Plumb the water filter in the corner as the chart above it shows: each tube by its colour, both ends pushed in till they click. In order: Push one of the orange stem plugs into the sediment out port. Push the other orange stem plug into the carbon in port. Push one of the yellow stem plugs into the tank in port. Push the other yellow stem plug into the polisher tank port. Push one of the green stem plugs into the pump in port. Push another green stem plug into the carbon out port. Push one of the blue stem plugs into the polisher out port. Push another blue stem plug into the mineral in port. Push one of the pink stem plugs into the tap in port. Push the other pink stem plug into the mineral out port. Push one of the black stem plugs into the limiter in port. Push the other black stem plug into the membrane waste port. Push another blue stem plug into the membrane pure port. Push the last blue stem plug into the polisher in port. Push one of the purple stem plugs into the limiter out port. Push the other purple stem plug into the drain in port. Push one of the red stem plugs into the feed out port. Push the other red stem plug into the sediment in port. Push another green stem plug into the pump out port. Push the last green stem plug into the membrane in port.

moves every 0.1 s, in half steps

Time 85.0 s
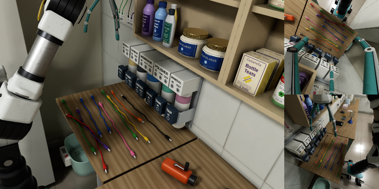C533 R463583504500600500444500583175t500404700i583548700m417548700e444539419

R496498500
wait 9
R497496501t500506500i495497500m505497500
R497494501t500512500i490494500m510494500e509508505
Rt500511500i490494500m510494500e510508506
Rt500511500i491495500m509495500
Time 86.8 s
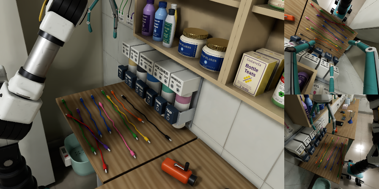C533 R463582504500600500444500583128t500430700i561536700m439536700e445540419

Rt500511500i491494500m509494500
Rt500511500i490494500m510494500
R495498501t500511500i490495500m510495500
R493496500t500511500i490495500m510495500
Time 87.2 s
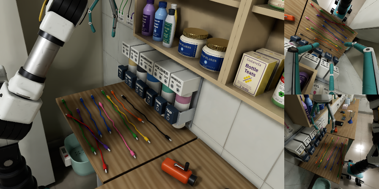C533 R463582504500600500444500583098t500446700i549528700m451528700e445540419

Rt500512500i490494500m510494500
R495498501t500512500i490494500m510494500
Rt500512500i490494500m510494500
Rt500512500i489494500m511494500
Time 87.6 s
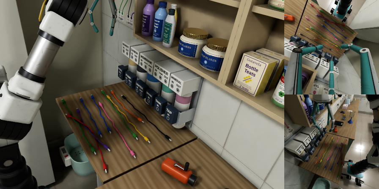C533 R463582504500600500444500583068t500462700i536521700m464521700e445540419

Rt500513500i489494500m511494500
Rt500513500i489494500m511494500
Rt500506500i490494500m510494500
Rt500504500i495497500m505497500 B495504500
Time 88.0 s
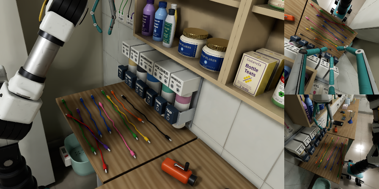C533 R463582504500600500444500583036t500477700i522513700m478513700e445540419

Rt500504499i497498499m503498499 B484512500
R490496501t500501500i499499500m501499500 B472522500
B464529500
B464529500
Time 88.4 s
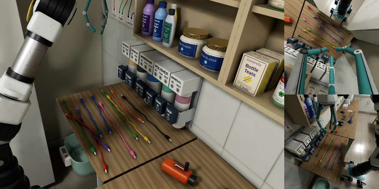C533 R451582504499600500444499583030t500479700i519511700m481511700e432540421

B472523500
B485511500
hold
hold
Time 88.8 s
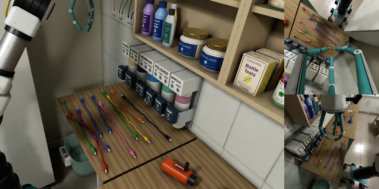C533 R439582508500600499444501583030t500479700i519511700m481511700e422540421

hold
hold
hold
hold
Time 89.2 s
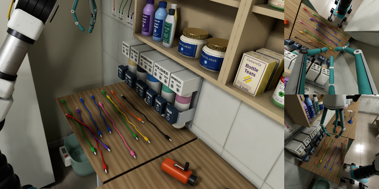C533 R441582504500600500444499583030t500479700i519511700m481511700e423540420

hold
hold
hold
hold
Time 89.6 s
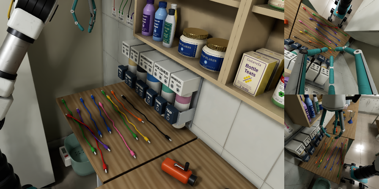C533 R441582506500600500444500583030t500479700i519511700m481511700e423540421

hold
R497500501
R501506505501502498500
R510518510503502495500
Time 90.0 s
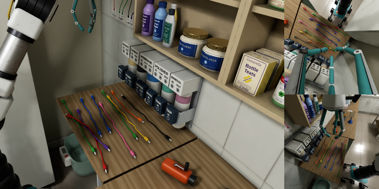C533 R441582506500600500444500583030t500479700i519511700m481511700e423540421

R521532516506504490500e523508492
R528546523510504487500e532510484
R534556529514504483500e542514478
R537568535518504480500e548518472
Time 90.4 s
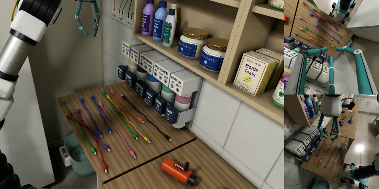C533 R446588509506600504446500584030t500479700i519511700m481511700e427541419

R534576541523500481500e553520468
R530584545528498479500e558524464
R518588549532492481500e562526457
R502590549535486483500e565532455
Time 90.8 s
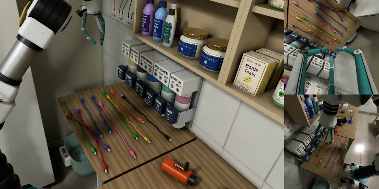C533 R452601517517597517445495583030t500479700i519511700m481511700e435544413

R478590550540480486500e567536451
R455590546543472493500e572542447
R433592540547466502500e578552441
R419594529549460512500e589568434
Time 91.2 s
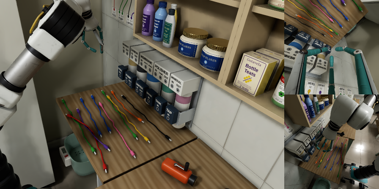C533 R448615526519590540434481573030t500479700i519511700m481511700e445550405

R416594518551456524500e597586429
R421590505550456533500
R433580492549458540500
R446568481546464540500
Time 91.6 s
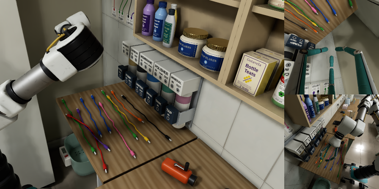C533 R435629530495577564425455548030t500479700i519511700m481511700e460563394

R459556474543470538500e575618418
R469546470538476534500e556604426
R473534471532482528500
R478524474525488524500
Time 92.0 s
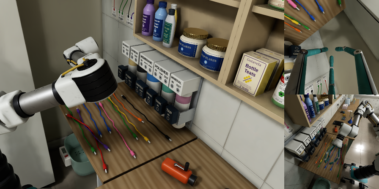C533 R428636526472558576430433525030t500479700i519511700m481511700e470580383

R484516479520492518500
R489510487512494511500
hold
hold
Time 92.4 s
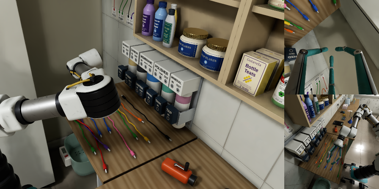C533 R426637523465549580435426516030t500479700i519511700m481511700e472587378

hold
hold
hold
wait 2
R492500502
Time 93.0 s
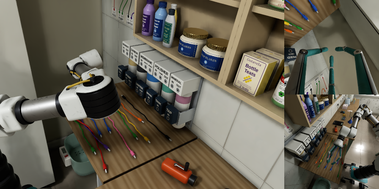C533 R426638523464548580435426516030t500479700i519511700m481511700e472587378

hold
hold
hold
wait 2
R496496502503500499500
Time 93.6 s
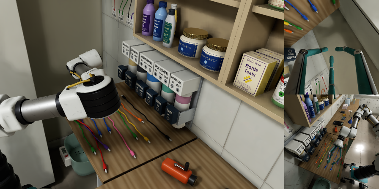C533 R425638524464548580435426516030t500479700i519511700m481511700e472587378

R497490505504500498500
R497480510507498495500
R496470514512496491500
R496460519519494488500e500502500
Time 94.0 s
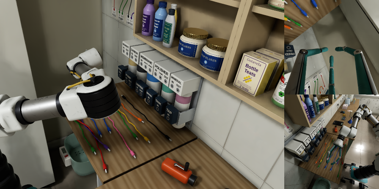C533 R426634525464546581433427512030t500479700i519511700m481511700e473588378

R494450522523492483500e500500500
R493440524527490481500e500500500
R488428525532488477500e499498502
R482422524536486474500e499498502
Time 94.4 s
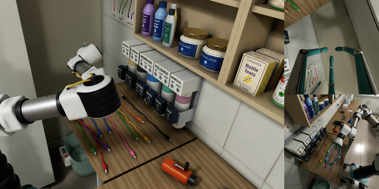C533 R425624529464538586425434498030t500479700i519511700m481511700e473587379

R472414521539482472500e499496502
R464410514541478468500e499498502
R454410508543474465500e500498500
R446412501545472461500e500500504
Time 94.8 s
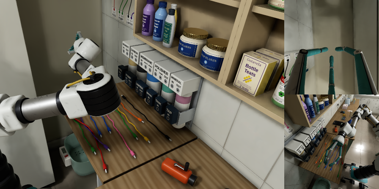C533 R420610532460525588416451476030t500479700i519511700m481511700e472587380

R435418493545468459500e501500503
R425428482545464454500e500500504
R417444471542460451500e500500504
R413460463540458447500e501504505
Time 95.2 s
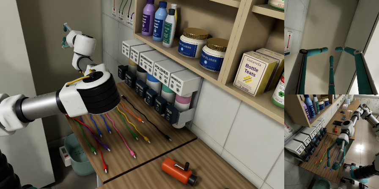C533 R408598529449517584415482451030t500479700i519511700m481511700e472586381

R410480455537456443500e499498506
R412504449533454438500e501502505
R417526443529454434500e500498504
R428552440525454429500e501498503
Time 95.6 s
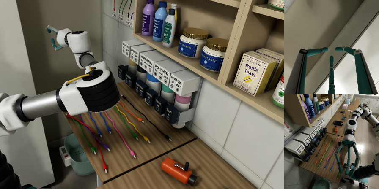C533 R394599520436522574429519432030t500479700i519511700m481511700e472585382

R444574440521456424500e498494503
R461592443517458422500e498494503
R484606447512460419500e498492503
R511618453507464416500e494486506
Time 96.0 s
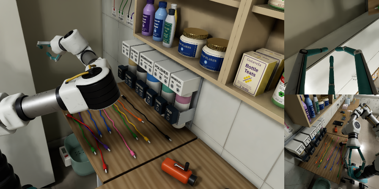C533 R388615510434543562460550423030t500479700i519511700m481511700e471584383

R536622461503468414500e495486504
R560622468502474413500e494488506
R583618476499480414500e495488504
R604608484498484416500e494488506
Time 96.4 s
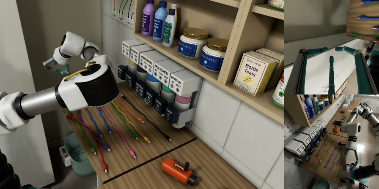C533 R399636504452569554497561421030t500479700i519511700m481511700e471582384

R619594490497490417500e493484505
R631578497496494419500e494486506
R638562501497498422500e494488506
R641544503496502426500e495490504
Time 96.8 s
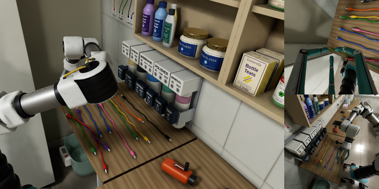C533 R422650503483584552525554420030t500479700i519511700m481511700e470580385

R640528505498504432500e494488503
R635514506497506436500e494486503
R627502508499508442500e495490504
R615492509500508447500e495492504
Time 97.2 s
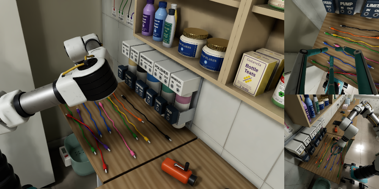C533 R446653504514585551540543419030t500479700i519511700m481511700e469578386

R603486506501508454500e496494502
R588482504501508459500e497494501
R572482502501508466500e499498502
R556482502502506473500
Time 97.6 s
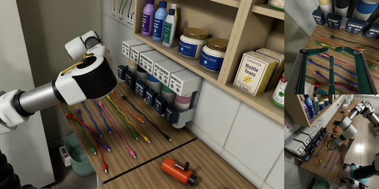C533 R461650504533580550544534417030t500479700i519511700m481511700e468577386

R542486503500506479500
R525490501
R511494502
hold
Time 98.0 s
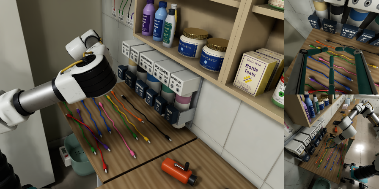C533 R466649504540577550545531416030t500479700i519511700m481511700e468576387

hold
hold
R496498502500498500500
R498508515498492499500
R501520531497484498500
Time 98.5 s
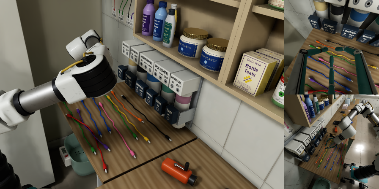C533 R466649505539577550547530417030t500479700i519511700m481511700e468577387

R503532548492472498500
R504540558490462497500
R504542560490454494500
R505540559491452495500
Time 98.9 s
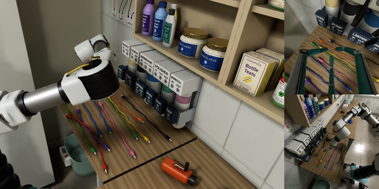C533 R467656514530580553563525426030t500479700i519511700m481511700e470582392

R506538557492450493500
R505538556494450494500
R505538556495450493500
R506538554497450494500
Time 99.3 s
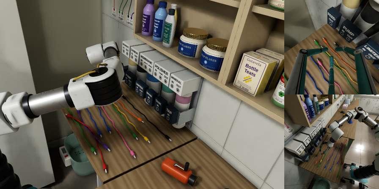C533 R467662523518581556581520445030t500479700i519511700m481511700e473590396

R507536552498448492500
R505536551500448493500
R504538553501448491500
R505538556502450492500
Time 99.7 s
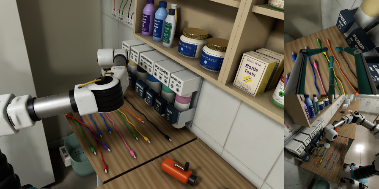C533 R468668532505581558594516470030t500479700i519511700m481511700e474600401

R505542556505450491500
R503546555505450491500
R500554553507450492500
R496560551507454492500
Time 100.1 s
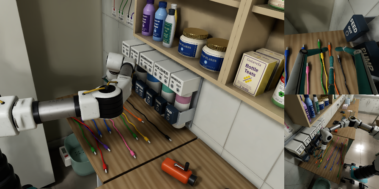C533 R468676540492580559599513496030t500479700i519511700m481511700e474612407

R491562543506464494500
R490556533506476494500
R490540522
R491522511
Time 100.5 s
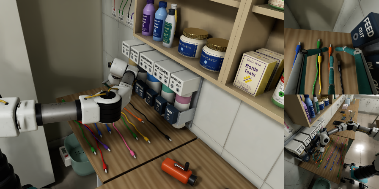C533 R467685546486579559599510510030t500479700i519511700m481511700e473622413

R494510506
hold
hold
R497498501500500500500
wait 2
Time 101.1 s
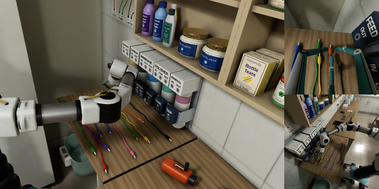C533 R466685546486579560599510510030t500479700i519511700m481511700e473623413

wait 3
R498498499
hold
hold
R499512506500498500500
R498526515e493518517
R499542522500496500500e489528524
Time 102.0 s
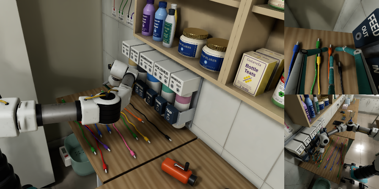C533 R467688547485579560599510511030t500479700i519511700m481511700e472624414

R499548522500496500500
R499546518
R498540511t500503500i498499500m502499500
R497534505t500506498i493496498m503498499
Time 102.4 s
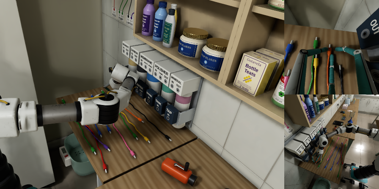C533 R467694549484579560599510513022t500480700i517510700m491507696e471628418

R495530504t500513496i484491495m508494498
Rt500508498i491495497m499498501
Rt500509498i494497498m496497502
Rt500509498i494497498m498496502
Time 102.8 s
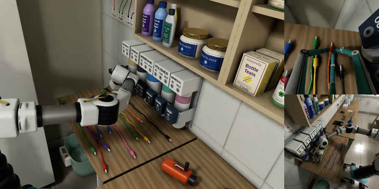C533 R467695550484579560599510513009t500484698i509505697m498506694e471629418

Rt500510497i493496497m500495501
Rt500511497i491495497m501494500
Rt500513496i490494496m502493499
Rt500514496i489493496m503493499
Rt500515496i487493495m505492498
Rt500516495i486492494m506491497
Rt500517495i485491493m507490497
Rt500518494i484490492m509489496
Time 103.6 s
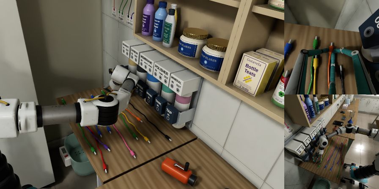C533 R467695550484578560599510513008t500484698i508505697m499506694e470629418

Rt500519494i482489492m510489496
Rt500520493i481489491m511488495
Rt500521493i480488490m512487494
Rt500522492i478487489m513486493
Rt500523492i477486489m514486492
R497510501t500524492i476486488m516485492
R494490499498502499500t500525491i475485487m517484491
